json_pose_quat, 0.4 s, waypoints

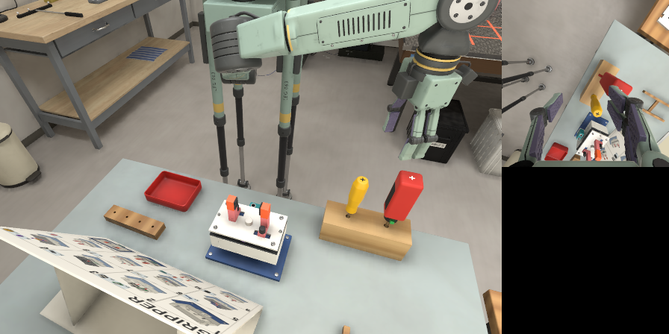R 547 441 269, 0 0 -100, 90 44 -1, 75. Base. Camera 1062 290 631, -69 -21 -70, -28 96 -2
{"arm": {"position": [0.547, 0.441, 0.269], "rotation": [0.001, -0.531, -0.848, 0.002], "gripper": 0.075}, "base": [0.000, 0.000, 0.000]}

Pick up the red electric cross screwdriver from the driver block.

{"arm": {"position": [0.616, 0.495, 0.257], "rotation": [0.002, -0.719, -0.695, -0.001]}}
